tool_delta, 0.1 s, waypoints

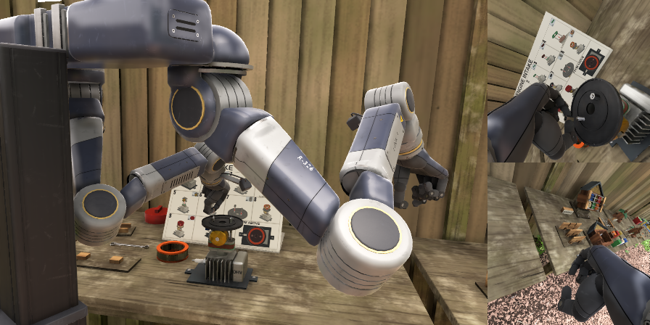R 341 222 735, 0 100 0, 86 0 51, 11, tips 17 29 107, 18 66 108, 6 44 74, -10 40 66, -21 39 59. L -82 342 1044, -30 93 21, -38 8 -92, 0, tips 17 -35 106, 19 -55 108, 6 -45 63, -11 -43 56, -22 -42 51. Base. Camera 533, 1 18 98, 100 -3 0

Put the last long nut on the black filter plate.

R499501499500500500501t499500500i500500500m500500500r500500500l500500500 L500500500500500500499t501497499i500503498m500501501r501501501l501501501 B500500500
